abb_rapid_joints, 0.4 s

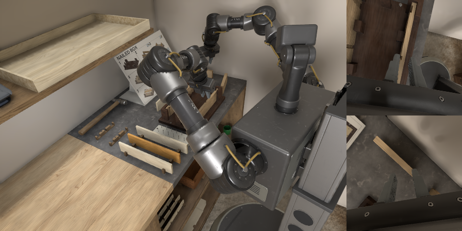R joints 125 29 -133 73 -69 17 -28, 672 -406 917, 29 -18 -94, -40 -92 6, 31. L joints 128 -2 -110 100 -38 21 -54, 461 -124 922, 8 -41 -91, -98 -21 1, 20. Torso joints 535. Base. Camera -153 655 1589, 58 -53 -62, -72 -69 -9
T_ROB_R: MoveAbsJ [125.3,29.0,-133.5,72.6,-68.7,17.3,-27.5], vmax, fine, tool0;
T_ROB_R: g_MoveTo 31.3;
T_ROB_L: MoveAbsJ [127.7,-1.6,-110.1,99.8,-38.1,21.0,-53.6], vmax, fine, tool0;
T_ROB_L: g_MoveTo 19.5;
Set_torso [535.5];
Set_base [0.0,0.0,0.0];

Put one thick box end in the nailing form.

T_ROB_R: MoveAbsJ [116.2,22.9,-131.8,48.7,-66.1,24.5,-66.1], vmax, fine, tool0;
T_ROB_L: MoveAbsJ [127.6,-1.6,-110.2,99.8,-38.1,20.9,-53.6], vmax, fine, tool0;
Set_torso [536.6];
